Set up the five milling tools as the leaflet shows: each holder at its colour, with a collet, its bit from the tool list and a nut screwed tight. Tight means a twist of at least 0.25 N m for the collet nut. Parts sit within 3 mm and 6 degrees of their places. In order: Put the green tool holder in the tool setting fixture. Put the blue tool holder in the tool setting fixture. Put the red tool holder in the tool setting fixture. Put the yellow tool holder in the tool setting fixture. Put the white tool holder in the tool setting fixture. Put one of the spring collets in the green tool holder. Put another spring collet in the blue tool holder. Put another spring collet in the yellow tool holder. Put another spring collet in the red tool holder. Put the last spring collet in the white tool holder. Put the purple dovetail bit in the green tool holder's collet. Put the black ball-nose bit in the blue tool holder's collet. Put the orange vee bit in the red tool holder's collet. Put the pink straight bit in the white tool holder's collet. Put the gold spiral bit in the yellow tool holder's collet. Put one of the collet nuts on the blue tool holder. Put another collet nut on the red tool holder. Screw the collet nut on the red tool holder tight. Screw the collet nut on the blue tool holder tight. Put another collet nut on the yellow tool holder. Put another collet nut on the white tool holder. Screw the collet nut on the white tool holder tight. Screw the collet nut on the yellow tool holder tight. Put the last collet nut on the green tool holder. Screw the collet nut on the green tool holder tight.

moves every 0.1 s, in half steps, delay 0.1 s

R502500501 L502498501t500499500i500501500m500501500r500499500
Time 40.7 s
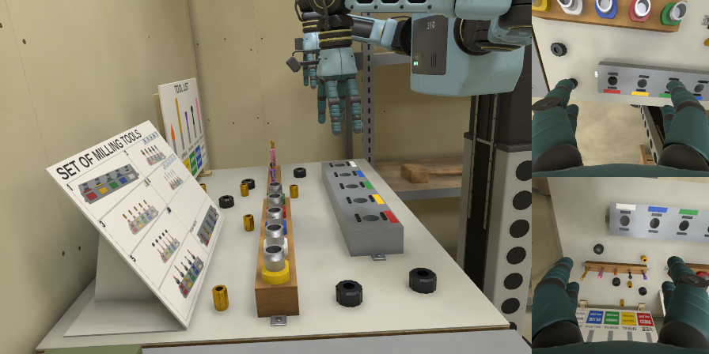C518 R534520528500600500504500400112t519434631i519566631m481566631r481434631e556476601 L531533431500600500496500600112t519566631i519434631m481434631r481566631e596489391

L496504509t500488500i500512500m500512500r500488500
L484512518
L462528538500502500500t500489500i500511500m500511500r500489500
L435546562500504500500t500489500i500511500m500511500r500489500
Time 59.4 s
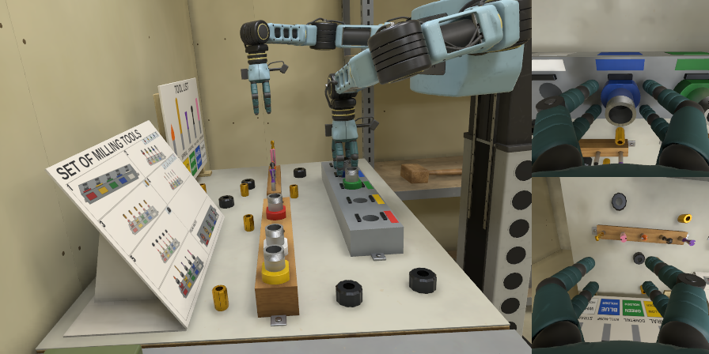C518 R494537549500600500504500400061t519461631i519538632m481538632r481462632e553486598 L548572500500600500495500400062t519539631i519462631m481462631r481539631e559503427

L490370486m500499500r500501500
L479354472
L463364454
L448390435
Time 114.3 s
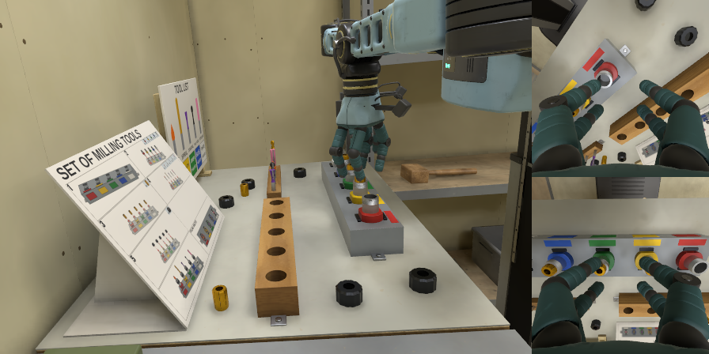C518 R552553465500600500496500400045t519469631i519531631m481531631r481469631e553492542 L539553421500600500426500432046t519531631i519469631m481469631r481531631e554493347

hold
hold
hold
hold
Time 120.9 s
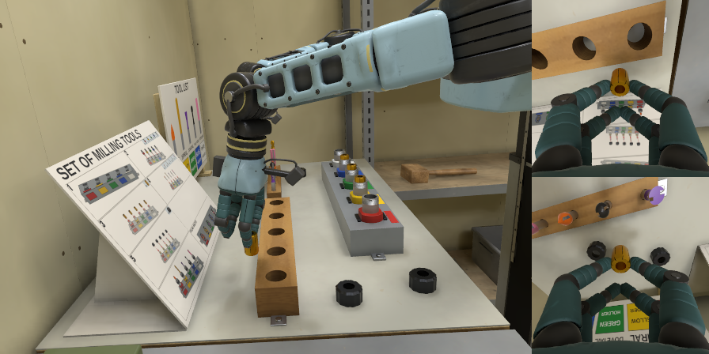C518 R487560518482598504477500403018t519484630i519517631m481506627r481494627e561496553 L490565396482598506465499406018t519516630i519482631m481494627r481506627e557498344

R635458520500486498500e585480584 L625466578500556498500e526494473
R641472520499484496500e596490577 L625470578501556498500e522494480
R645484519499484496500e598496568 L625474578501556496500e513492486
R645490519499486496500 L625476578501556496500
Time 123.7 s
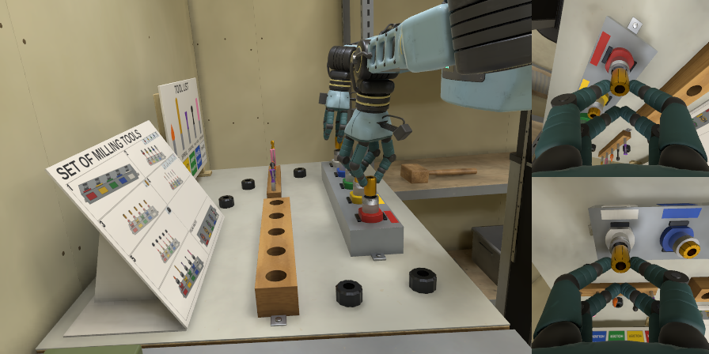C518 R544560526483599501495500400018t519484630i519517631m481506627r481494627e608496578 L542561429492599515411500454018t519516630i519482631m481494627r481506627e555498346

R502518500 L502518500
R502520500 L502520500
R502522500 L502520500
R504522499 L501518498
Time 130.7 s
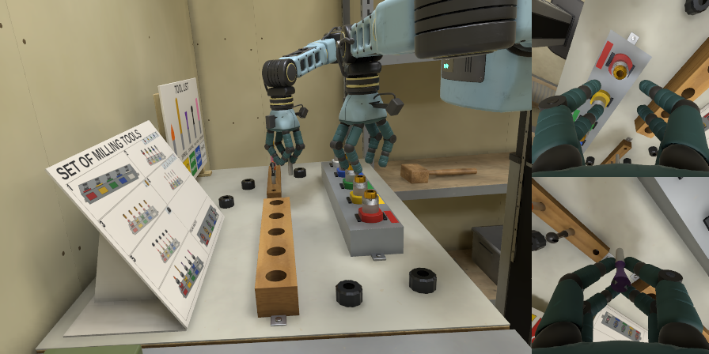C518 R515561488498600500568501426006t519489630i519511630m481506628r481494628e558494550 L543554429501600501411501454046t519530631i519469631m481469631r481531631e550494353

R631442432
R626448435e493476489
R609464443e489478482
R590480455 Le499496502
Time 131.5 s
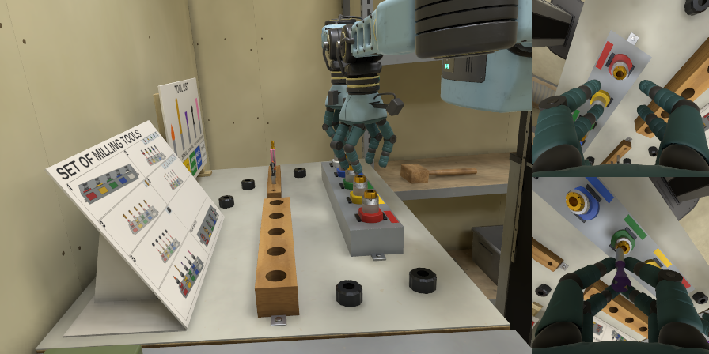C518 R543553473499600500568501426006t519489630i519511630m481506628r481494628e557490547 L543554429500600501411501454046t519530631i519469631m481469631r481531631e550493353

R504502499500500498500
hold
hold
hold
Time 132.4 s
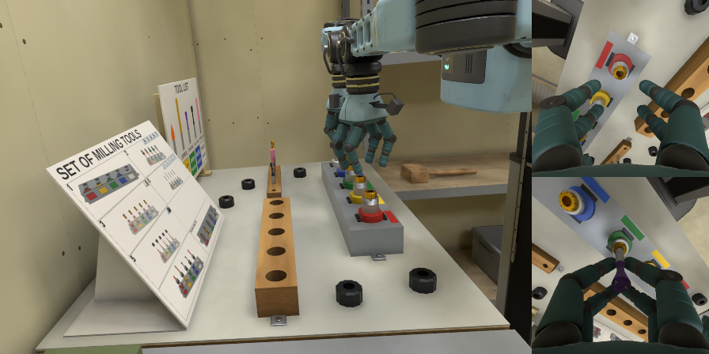C518 R543554472500600500568500426006t519489630i519511630m481506628r481494628e556490547 L543554429500600501411501454046t519530631i519469631m481469631r481531631e550493353

R502506500
R502510500
R502512500
R502514500
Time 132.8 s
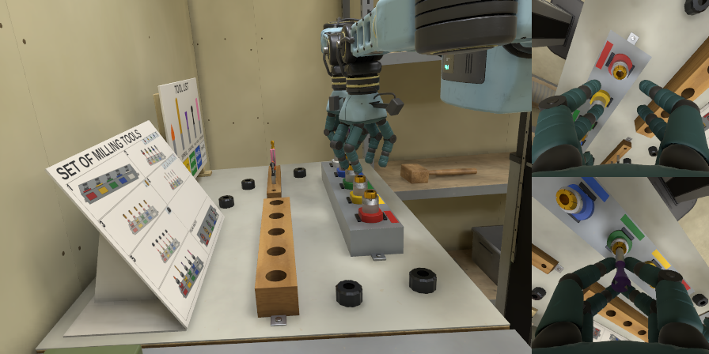C518 R543555472500600500568500426006t519489630i519511630m481506628r481494628e556491546 L543554429500600501411501454046t519530631i519469631m481469631r481531631e550493353

R502516501
R502520501
R503524503
R503526503
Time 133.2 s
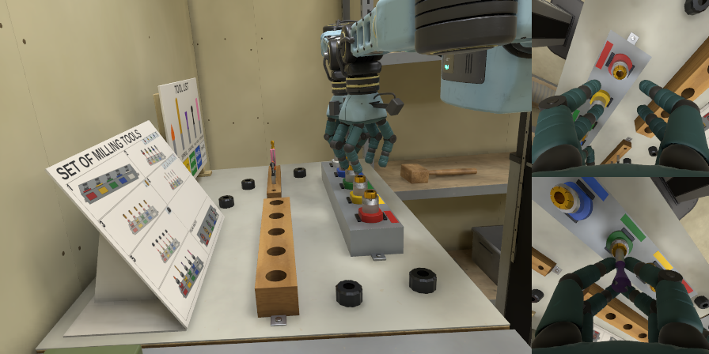C518 R543559472500600500568500426006t519489630i519511630m481506628r481494628e556493546 L543554429500600501411501454046t519530631i519469631m481469631r481531631e550493353

R503526503
R502522501
R502518501
R502512500
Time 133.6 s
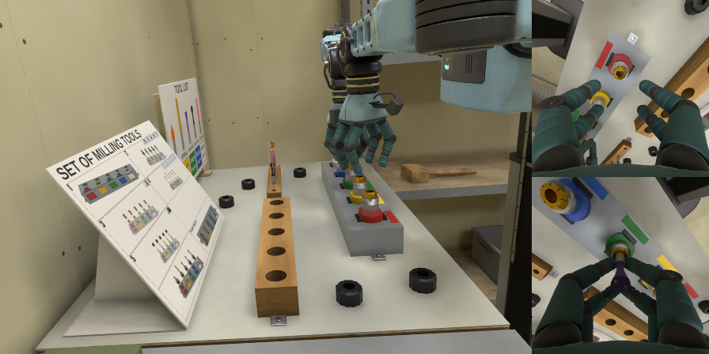C518 R543563472500600500568500426006t519489630i519511630m481506628r481494628e556495546 L543554429500600501411501454046t519530631i519469631m481469631r481531631e550493353

R502506500
hold
R502500501t500511496i500481490
hold
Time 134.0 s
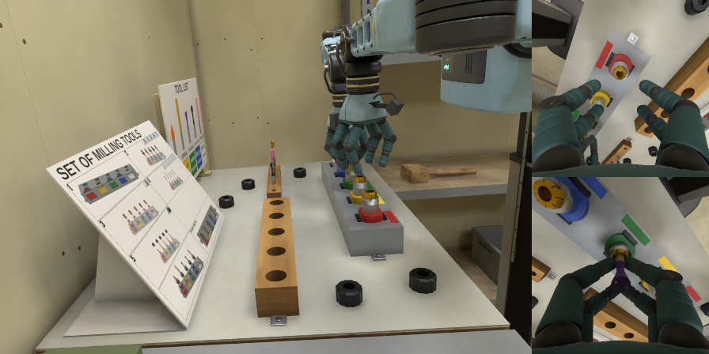C518 R543564472500600500568500426006t519489630i519511630m481506628r481494628e556496546 L543554429500600501411501454046t519530631i519469631m481469631r481531631e550493353

hold
hold
Rt500508497i500485493m500492496r500508496
R502500500500502500500t500503499i500495498m500497499r500503499
Rt500499500i500501500m500501500r500499500
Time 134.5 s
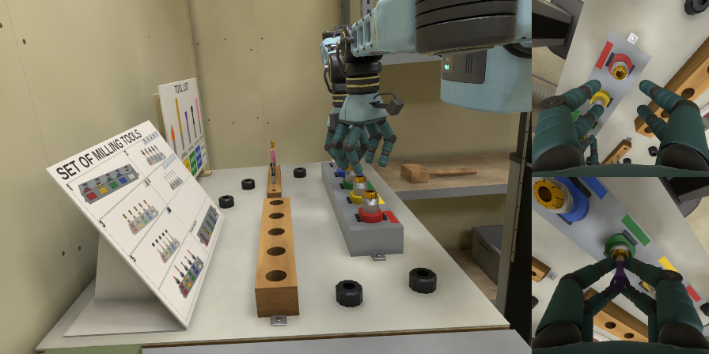C518 R543564472500600500567500426008t519488630i519512631m481506628r481494628e556496546 L543554429500600501411501454046t519530631i519469631m481469631r481531631e550493353

R502496500t500497500i500503500m500503500r500497500
R502482501t500495500i500505500m500505500r500495500
R502460501500498500500t500488500i500512500m500513501r500487501
R498420500t500491500i500510500m500513502r500487502
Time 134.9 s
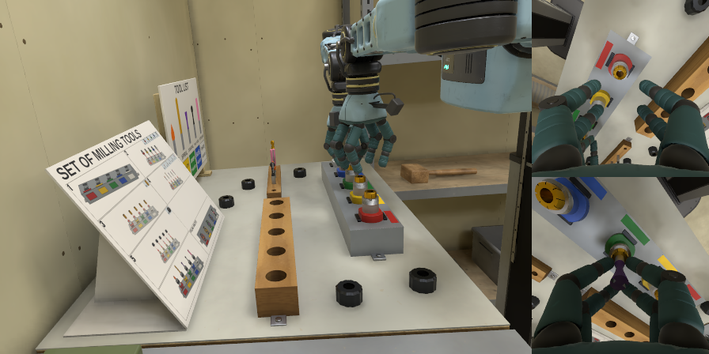C518 R543560472500600500567500426024t519479631i519519631m481515629r481486629e556494547 L543554429500600501411501454046t519530631i519469631m481469631r481531631e550493353

R492384502m500511502r500489502
R481358505m500507501r500493501e510434506
R466354511m500504501r500496501
R446380516
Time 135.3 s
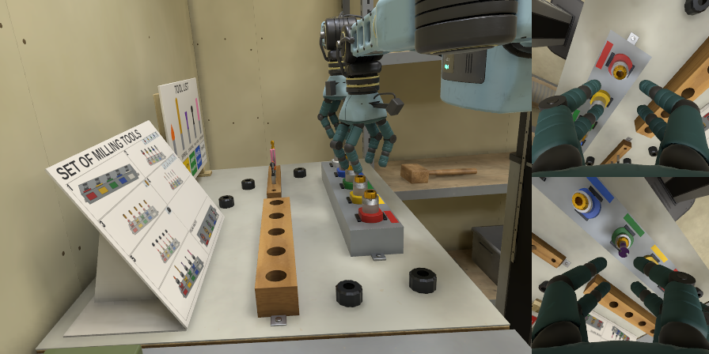C518 R540540473500600500568500426032t519476631i519524631m481523631r481477631e557485548 L543554429500600501411501454046t519530631i519469631m481469631r481531631e550493353

R427418521
R400470529
R381510543
R372542563e493524498
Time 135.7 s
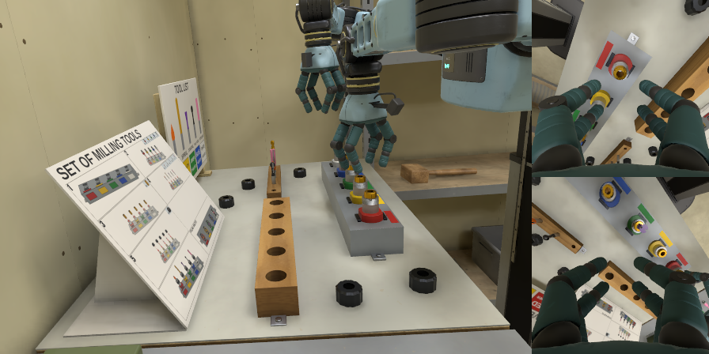C518 R522532479502600500568499427032t519476631i519524631m481524631r481476631e557483546 L543554429500600501411501454046t519530631i519469631m481469631r481531631e550493353

R373558586e500526506
R387564609
R406570625
R425584628
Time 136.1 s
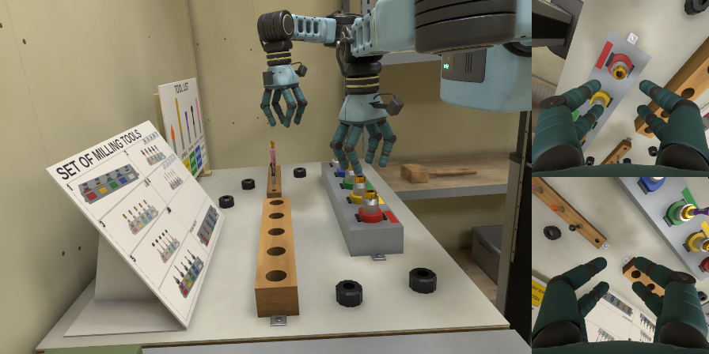C518 R502543497502600499568498427032t519476631i519524631m481524631r481476631e558488549 L543554429500600501411501454046t519530631i519469631m481469631r481531631e550493353

R444604619
R460630595e513550517
R473648567e502556501
R485650539e496558491 Le496506499
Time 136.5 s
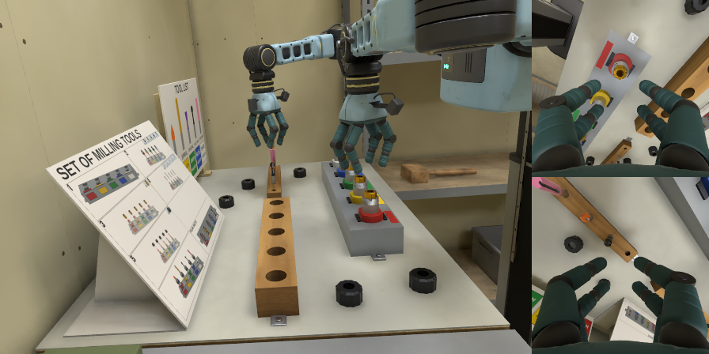C518 R495565512502600499568498426032t519476631i519524631m481524631r481476631e560497552 L543553429500600501411501454046t519530631i519469631m481469631r481531631e550493353

R495636520e494554485
R500606508
R503570503501500504500
R504538501
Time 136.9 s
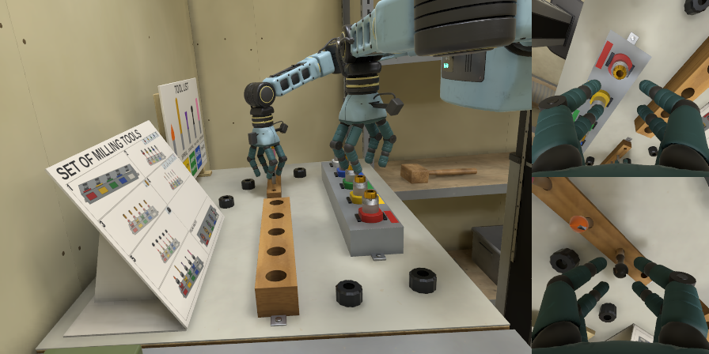C518 R495582514501600500568499426032t519476631i519524631m481524631r481476631e559504549 L543554429500600501411501454046t519530631i519469631m481469631r481531631e550493353

hold
hold
hold
hold
Rt500511500i500489500m500488500r500512500
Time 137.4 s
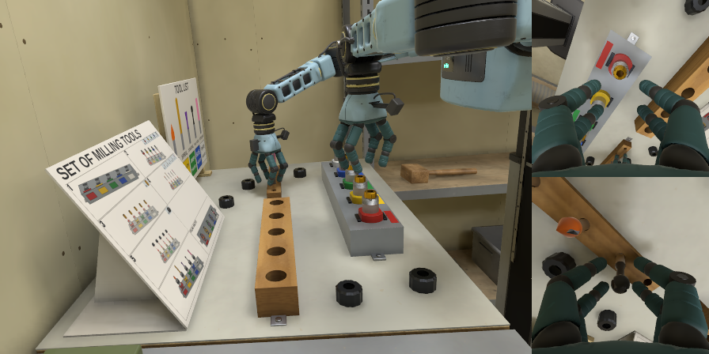C518 R495584514500600500568500426032t519476631i519524631m481524631r481476631e559505549 L543554429500600501411501454046t519530631i519469631m481469631r481531631e550493353

R502500500500498500500
R502500500500500500500t500510500i500489500r500507500
Rt500503499i500495498m500494498r500506498
Rt500502500i500497500m500498500r500502500
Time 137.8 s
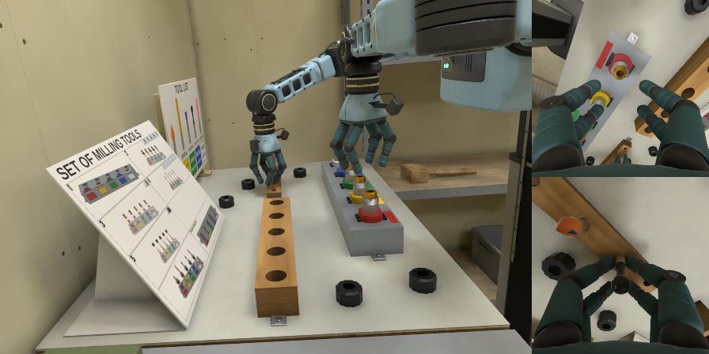C518 R495584514500600500568500426010t519487630i519513630m481511630r481488630e559505549 L543554429500600501411501454046t519530631i519469631m481469631r481531631e550493353

Rt500503499i500495498m500494498r500507498
Rt500508497i500488495m500488495r500512495
R502494500t500512495i500482492m500483492r500517492
R502480500t500511495
R504460499
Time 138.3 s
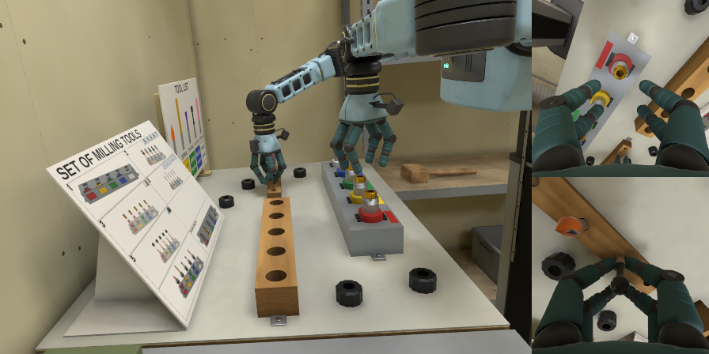C518 R495584514500600500568500426007t519489630i519512630m481505628r481494628e559505550 L543554429500600501411501454046t519530631i519469631m481469631r481531631e550493353

R511440495
R527424491
R563418478
R599416467e539460548
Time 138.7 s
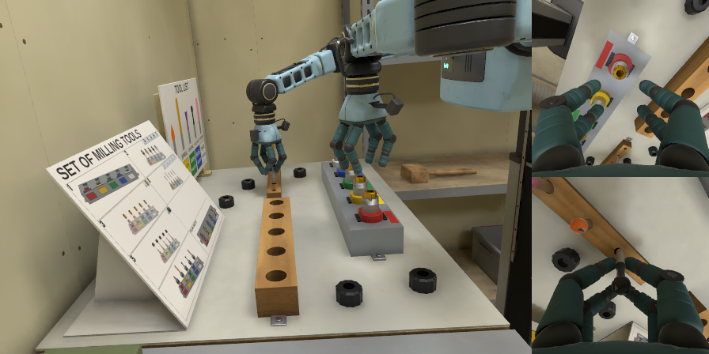C518 R499572513500600500568500426007t519489630i519512630m481505628r481494628e562500554 L543554429501600501411501454046t519530631i519469631m481469631r481531631e550493353

R631420456500500500500e551462555
R647424453e550468549
R654430449e547476540
R650436450e541476531
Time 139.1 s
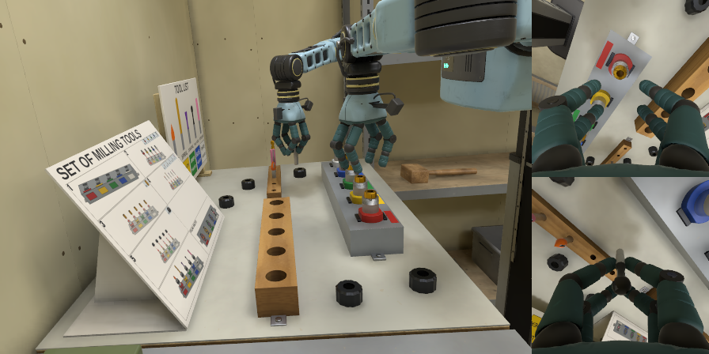C518 R518560506498600500568501426007t519489630i519512630m481505628r481494628e571494563 L543554429500600501411501454046t519530631i519469631m481469631r481531631e550493353

R635450456
R612470463
R578492474
R546512486
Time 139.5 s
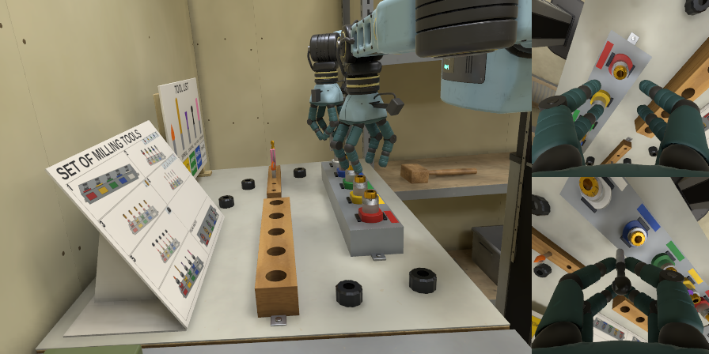C518 R542552498498600500568501426007t519489630i519512630m481505628r481494628e576492566 L543553429500600501411501454046t519530631i519469631m481469631r481531631e550494353

R523514492
hold
R504502499
hold
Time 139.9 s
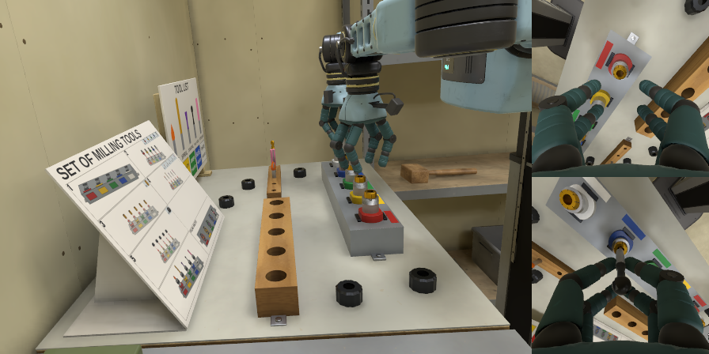C518 R544554497500600500568500426007t519489630i519512630m481505628r481494628e576493567 L543554429500600501411501454046t519530631i519469631m481469631r481531631e550494353

R502500500
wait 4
R501500498
hold
hold
hold
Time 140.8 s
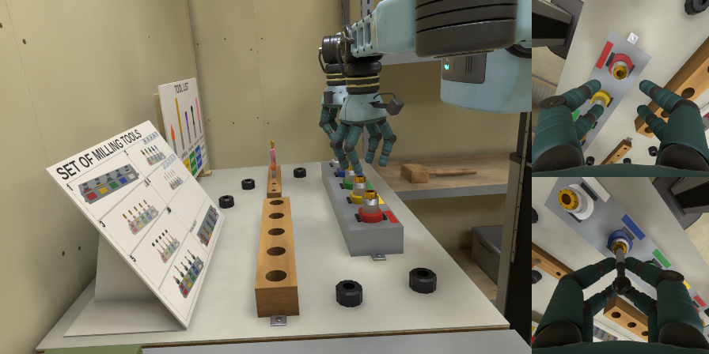C518 R544554497500600500568500426007t519489630i519512630m481505628r481494628e575493566 L543554429500600501411501454046t519530631i519469631m481469631r481531631e550494353

R502500501
R502502501
R502504501
R502506500
R502508500
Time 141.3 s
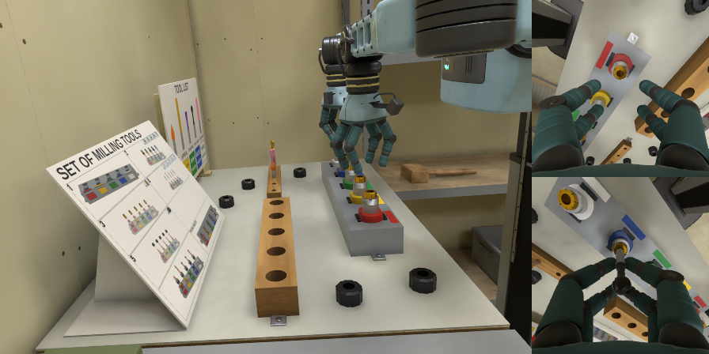C518 R544555497500600500568500426007t519489630i519512630m481505628r481494628e576493567 L543554429500600501411501454046t519530631i519469631m481469631r481531631e550494353

R504510499
R504512499
R502514500
R502518500
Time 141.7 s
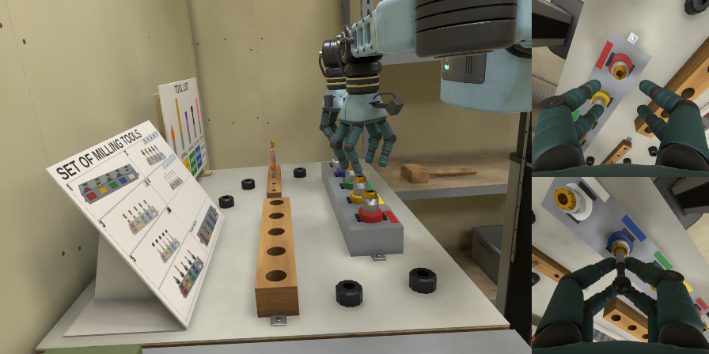C518 R544558497500600500568500426007t519489630i519512630m481505628r481494628e576494566 L543554429500600501411501454046t519530631i519469631m481469631r481531631e550494353

R502522500
R502526500
R502526501
R502522501
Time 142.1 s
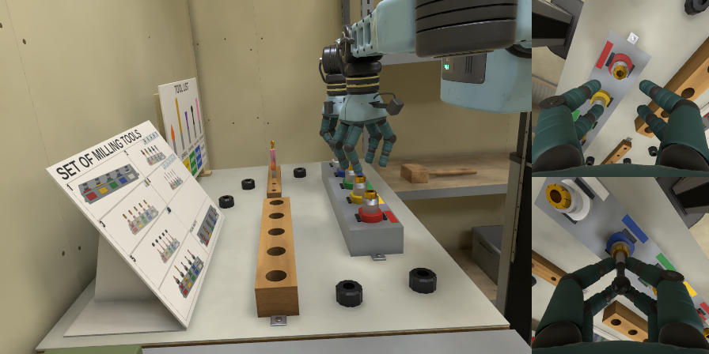C518 R544562497500600500568500426007t519489630i519512630m481505628r481494628e575496566 L543554429500600501411501454046t519530631i519469631m481469631r481531631e550494353

R502518500
R502512500
hold
R502502500
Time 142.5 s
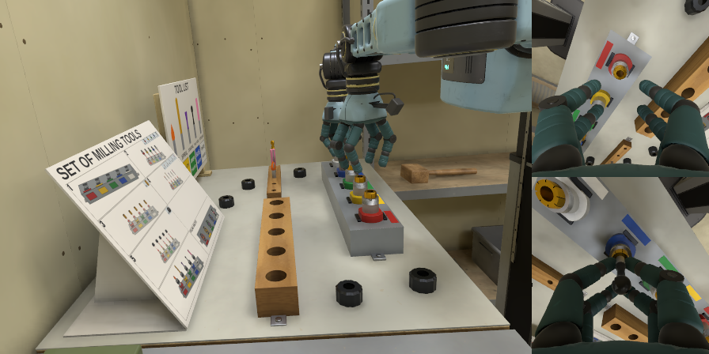C518 R544564497500600500568500426007t519489630i519512630m481505628r481494628e575497566 L543554429500600501411501454046t519530631i519469631m481469631r481531631e550494353

hold
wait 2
R502500500500502500500t500505498i500491496m500494497r500506497 L486494495
R502500500500504500500t500500501i500500499m500501500r500501500 L466486488
Rt500498500i500502500m500502500r500498500 L432470476
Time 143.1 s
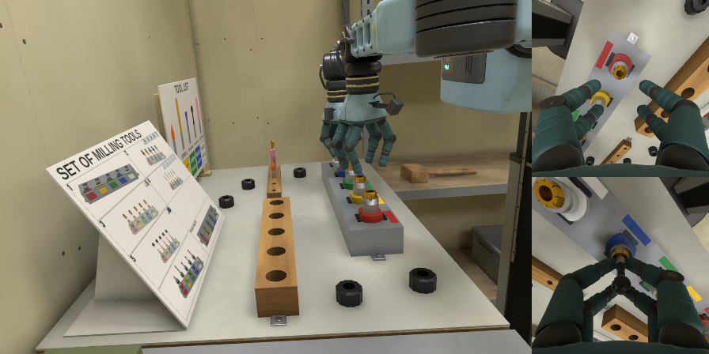C518 R544564497500600500567500426008t519488630i519512630m481506629r481494629e575497566 L540553429500600501411501454046t519530631i519469631m481469631r481531631e550494352

R502496500t500496500i500504500m500504500r500496500 L401458467e506480492
R502482500t500489500i500510501m500512501r500487501 L376448457499500502500e502476500
R500464500500498500500t500489501i500510501m500514502r500486502 L365442454e496474509
R499430502t500493501m500512502r500488502 L369444457
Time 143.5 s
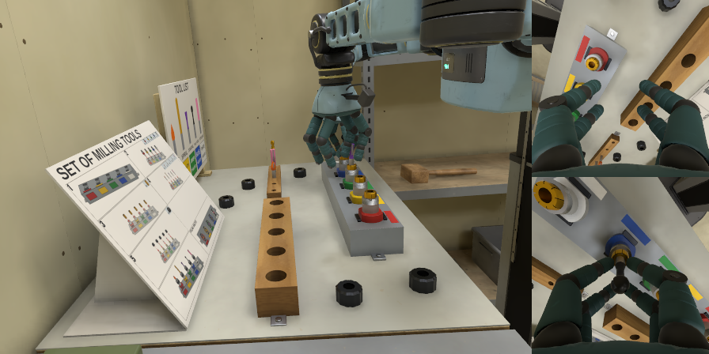C518 R544562497500600500567500425026t519479631i519520631m481516630r481484630e575496566 L521545422501600500411501454046t519530631i519469631m481469631r481531631e551490352

R495396503m500507501r500493501e504458501 L385450461
R486370510m500504501 L414462470
R475364517r500498500 L443474479
R459380527m500502500 L472486488
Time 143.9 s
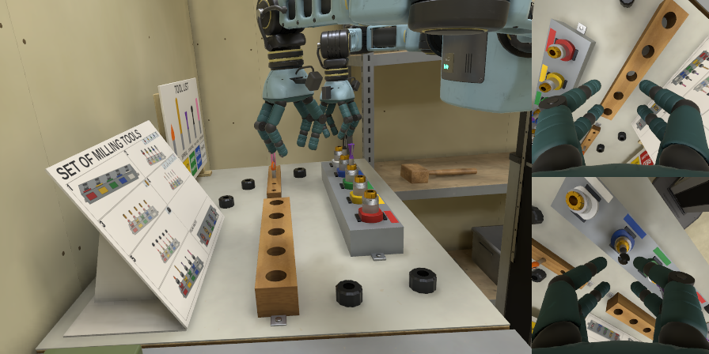C518 R542545499499600500567500426031t519476631i519524631m481522631r481477631e577489567 L505538417501600500411501454046t519530631i519469631m481469631r481531631e549487355

R441406538r500499500
R422446551m500501500 L498498499
R407484563
R394524570
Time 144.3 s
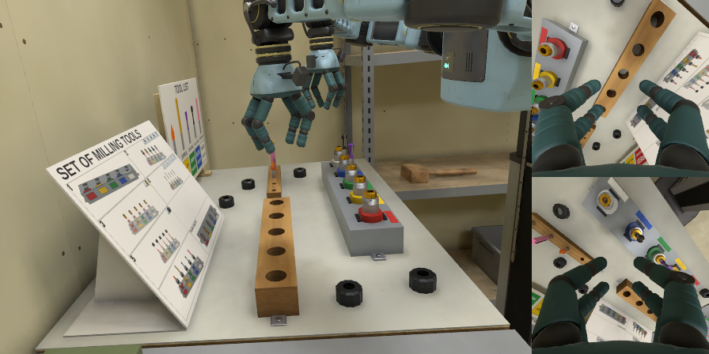C518 R531531505500600499567499426032t519476631i519524631m481524631r481476631e576486566 L502537416500600500411500454046t519530631i519469631m481469631r481531631e549487355

R387552576e478514487
R389578575
R394594572
R407610565503500503500
